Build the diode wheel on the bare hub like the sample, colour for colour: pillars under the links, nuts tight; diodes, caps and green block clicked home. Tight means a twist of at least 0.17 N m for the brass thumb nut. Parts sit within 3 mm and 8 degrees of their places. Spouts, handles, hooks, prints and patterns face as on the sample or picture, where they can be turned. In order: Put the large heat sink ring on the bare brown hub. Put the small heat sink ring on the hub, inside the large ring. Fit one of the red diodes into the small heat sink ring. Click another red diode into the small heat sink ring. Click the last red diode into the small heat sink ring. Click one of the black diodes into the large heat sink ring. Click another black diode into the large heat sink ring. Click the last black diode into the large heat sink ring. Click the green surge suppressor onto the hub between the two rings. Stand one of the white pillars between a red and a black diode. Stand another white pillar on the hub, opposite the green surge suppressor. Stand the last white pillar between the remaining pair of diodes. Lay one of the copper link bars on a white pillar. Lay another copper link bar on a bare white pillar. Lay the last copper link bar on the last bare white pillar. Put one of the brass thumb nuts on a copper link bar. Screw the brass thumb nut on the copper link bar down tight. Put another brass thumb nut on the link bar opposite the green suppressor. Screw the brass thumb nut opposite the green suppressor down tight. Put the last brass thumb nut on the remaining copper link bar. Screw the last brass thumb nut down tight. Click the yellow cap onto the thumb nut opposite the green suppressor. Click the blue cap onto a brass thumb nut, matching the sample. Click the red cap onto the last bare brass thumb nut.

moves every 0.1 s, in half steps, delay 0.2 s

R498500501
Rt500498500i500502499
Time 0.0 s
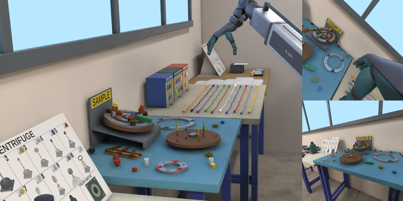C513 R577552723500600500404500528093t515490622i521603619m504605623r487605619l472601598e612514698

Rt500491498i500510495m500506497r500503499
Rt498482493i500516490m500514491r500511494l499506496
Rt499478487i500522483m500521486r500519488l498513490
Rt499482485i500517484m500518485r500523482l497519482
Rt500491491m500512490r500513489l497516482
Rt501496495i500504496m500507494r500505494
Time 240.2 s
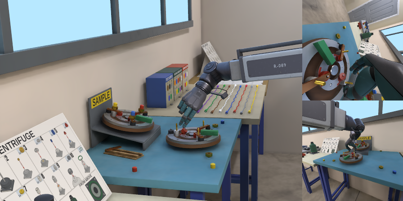C513 R528610648448584517469499405043t515516623i524575623m507573623r492531578l482532570e577562649

Rt500505498i500495499m500496499r500499498l501500499
Rt500502500i500501500m500500499r499500500l500500501
Rt500502500i500501501m500499500l500500501
Rt501507499i500498500m500498499r500500498l501500499
Rt500502500i500501500m500501501r501500500l501501500
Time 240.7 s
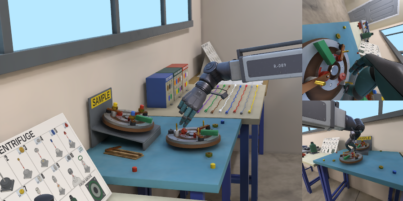C513 R528610648448584517469500405033t515522622i524570623m507570622r491531578l482532570e577562649

R498502501r500500501
R498506501501502502500i500502500r500500501
R498512501m500501500l500500501
R500516500500504500500
R499520498
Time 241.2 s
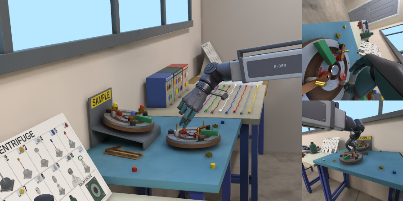C513 R528610648448583517468499405031t515525622i524571623m507571623r491531578l482533570e578563649

R497522499500502500500
R498522501
R498518501
R498514501
R498508501
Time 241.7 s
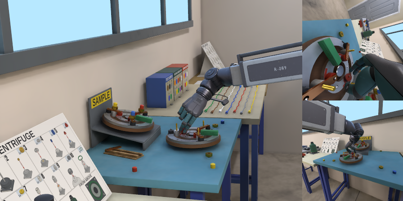C513 R528616647448583518466499406031t515524622i524571623m507571623r492531578l482532571e578567648

R500504500
hold
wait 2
Rt500504500i500496500m500496500
Rt500505500i500495500m500494500
Rt500505500i500494500
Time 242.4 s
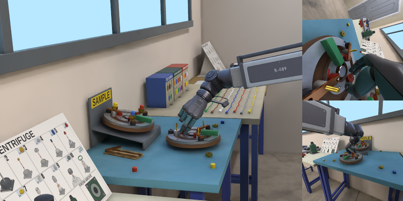C513 R528618647448583518466499406031t515524622i523571623m507571623r492531578l482532571e578569648

Rt500504500i500494500m500494500
Rt500504500i500494499m500494500
Rt500504500i500494499m500494500
Rt500501499i500499500m500499499
Rt501509497i500498500m499497498r500499498l501500499
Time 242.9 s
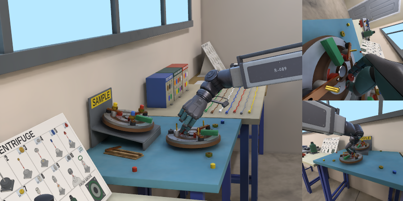C513 R528618647448583518466499406018t515530622i524563623m507563623r492531578l482532571e578569648

R499502503t501516494i499495499m499493497r500499496l501499496
Rt502519493i499492498m499491496l502499496
R499498503t501517494i498491498m500491496r500499496l502499496
R499494503t501517494i498490498m500490496r500499496l502500496
R501490508499506498500r500499496l501499496
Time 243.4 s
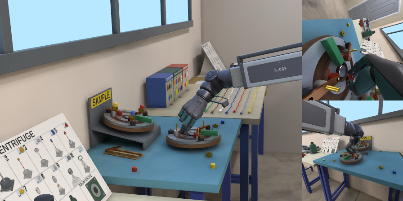C513 R528618647448583518466499406015t516532621i524562623m506562623r492531576l482531567e578569648

R505486515499512498500r500499496l501499496
R509486529499522496500i499492498r500499496l500499496
R514490542498532492500r500499496
R519494551495544491500t502518493r500499496l500500498
R520498555492554490500r500499496l500501498
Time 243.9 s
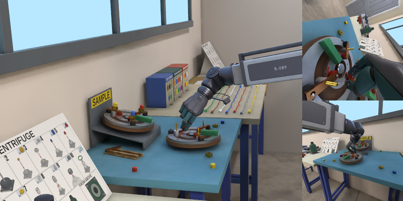C513 R529615650450584521460499408014t515531622i523561623m506561623r492529571l484530561e580566649

R519500557490562489500
R517500558488568489500
R515500552487572492500r500501498
R512500544487574494500
R507500535486574494500
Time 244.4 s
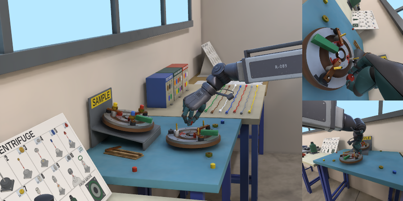C513 R536614667475591534418499443014t515531622i524561623m506561623r492528566l483531557e585563650

R503498528484574497500r500501497l501500500
R499496521485572499500
R496496514484572501500
R496496506485574505500
R492496496485574507500
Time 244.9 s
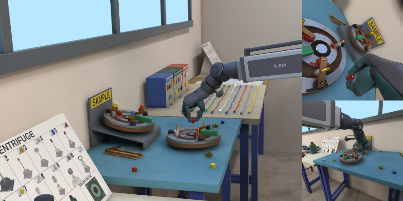C513 R539614676502596527400500509014t515532622i524561623m506561623r492529564l483531557e583561646

R487498487486574509500
R485498480488574508500
R482496470489574510500
R479496463492572513500
R476498453494572514500
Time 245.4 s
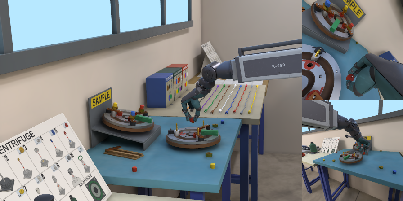C513 R537613673508599508429500571014t515532622i524561623m506561623r493529564l483531556e575560637

R473500442495574516500
R471500438497568516500
R473502442498556513500
R476506451497544509500
R481510460498534507500
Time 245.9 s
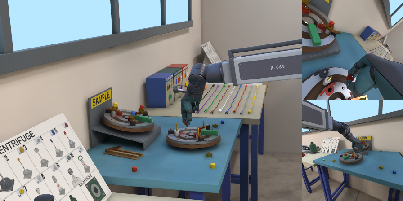C513 R531613659496600500489499599014t515532622i524561623m506561623r493529564l483531556e562560621

R486510471499524504500
R492510482499514503500
R495510491498506501500
R497508497498502501500
hold
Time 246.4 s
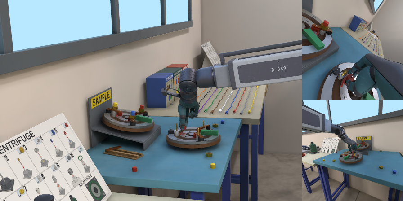C513 R526614649489599502518500598014t515532622i524561623m506561623r493529564l483531556e553562612

hold
hold
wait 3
R496502501501500497500
R496504501502500493500
R497504503502500493500
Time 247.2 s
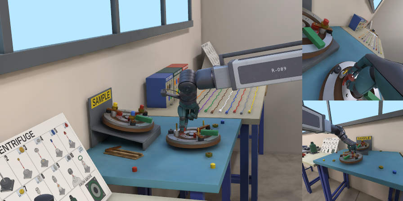C513 R526616648489599502520501598014t515532622i524561623m506561623r493529564l483531556e553562612

R499502503503500495500
R498504501
R498508501499500498500
R499508503
R499508503
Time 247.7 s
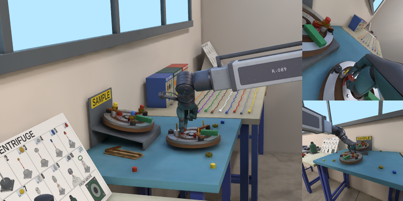C513 R526617649493600504520498598014t515532622i524561623m506561623r493529564l483531556e550564611

R498510501
R498514501
R498516501
R498516501
R498518501
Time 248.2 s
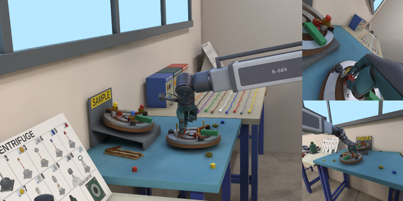C513 R526618649494600503520498598014t515532621i524561623m506561623r493529564l483531556e550565611

R498518501
hold
R498516501
hold
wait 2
R498508501t501509497i499496499m500495498r500500499
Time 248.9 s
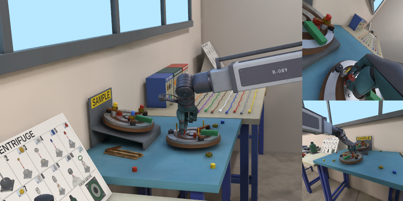C513 R526619649494600504520498598014t515532621i524561623m506561622r493529564l483531556e550566611

R498502501t500499500i499500500m500499500r500500501
Ri500501500m500501500r499500500
Rr500500499
Rt500500499i500501500m500501500r500500499
R498502501t500499500i500501500m500501500
R498498501t500496500i500504500m500504500
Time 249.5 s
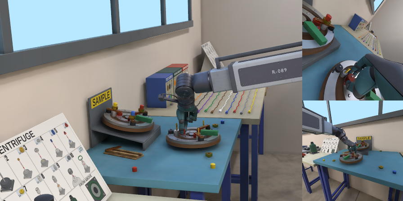C513 R526619649494600503520498598017t515530621i524562623m506563623r492529565l483531557e550565611

R499492503499500496500t500496500i500504500
R499484503496500495500t500498500m500504500r500500502l500500502
R499478503496500493500t500500501i500503500r499500503l499500506
R499480503496500493500r499501509l499501509
R499486503l499501506
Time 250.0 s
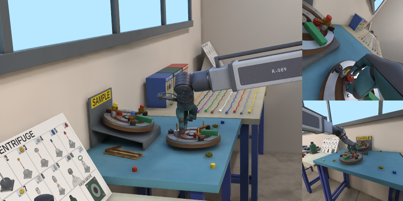C513 R526617649496600502520499598025t515526621i524566623m506567623r493529565l483531557e549563612

R498492501499500498500r499501506
Rr499502505l500501506
hold
R499502503r500501502
hold
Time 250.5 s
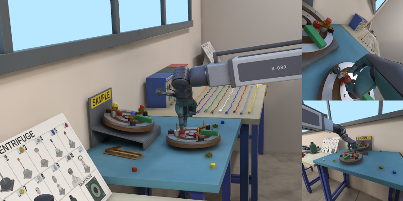C513 R526613649499600500519500598027t515527622i524569623m506568623r491530576l482532566e547560613

hold
Rl500500501
hold
Rt500502500i500496500m500498500
Rt500505500i500493499m500495500
Ri500492499
Rt500505500i500494499m500495500
Rt500504500m500495500
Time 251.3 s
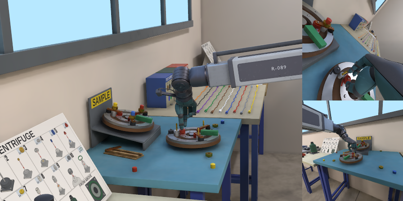C513 R526613649500600500519500598022t515529622i524565623m506566623r491532578l482532570e547560613

Rt500504500i500498500m500495500
Rt500504500i500498500m500495500
Rt500504500i500498500m500495500
Rt500504500i500496499m500495500
Rt500504500i500495499m500495500
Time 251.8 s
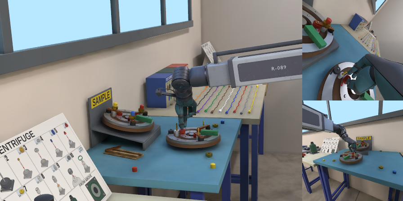C513 R526613649500600500519500598009t515535622i524559622m506559623r491532578l482532570e547560613

Rt500504500m500496500
Rt500504500i500497499
Rt500502499m500499499
R498502501t500508497i499496499m500496498r500499498l501500499
R498506501t501514494i498494498m499493496r500499496l501499496
